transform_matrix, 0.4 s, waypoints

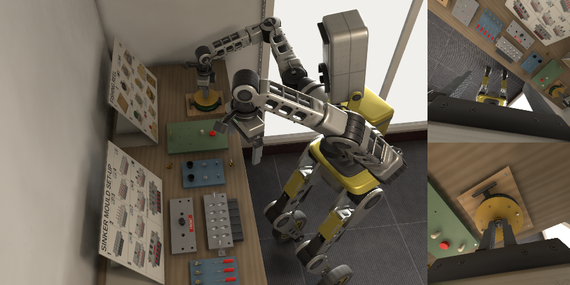R 228 -587 892, 0 0 -100, -64 -77 0, 16. L 446 40 1303, 0 0 -100, 0 -100 0, 110. Base. Camera 861 649 2166, -31 -58 -76, -86 50 -3
right matrix: 0.773 -0.635 0.000 0.228 -0.635 -0.773 -0.002 -0.587 0.001 0.001 -1.000 0.892; gripper: 0.016
left matrix: 1.000 0.001 0.002 0.446 0.001 -1.000 -0.001 0.040 0.002 0.001 -1.000 1.303; gripper: 0.110
base: 0.000 0.000 0.000

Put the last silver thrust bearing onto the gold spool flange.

right matrix: 0.773 -0.635 0.000 0.228 -0.635 -0.773 -0.001 -0.587 0.001 0.001 -1.000 0.892; gripper: 0.031
